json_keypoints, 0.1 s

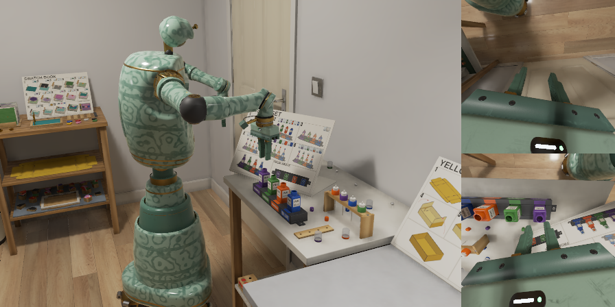R 402 -406 153, 1 0 -100, -48 88 -1, 24. L 329 386 69, 1 0 -100, 7 100 0, 44. Base. Camera 109 -1879 691, 11 94 -33, 99 -12 -3
{"right": {"points": [401.0, -406.2, 273.2, 412.9, -425.5, 153.4, 391.7, -387.1, 153.1]}, "left": {"points": [328.2, 386.7, 189.1, 331.0, 418.3, 69.0, 326.6, 354.3, 69.2]}, "base": [0.0, 0.0, 0.000]}

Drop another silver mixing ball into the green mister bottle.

{"right": {"points": [401.3, -406.8, 272.8, 413.4, -426.0, 153.0, 392.1, -387.6, 152.7]}, "left": {"points": [328.6, 386.3, 189.1, 331.3, 417.9, 69.0, 326.9, 353.9, 69.2]}, "base": [3.5, -1.7, -0.046]}
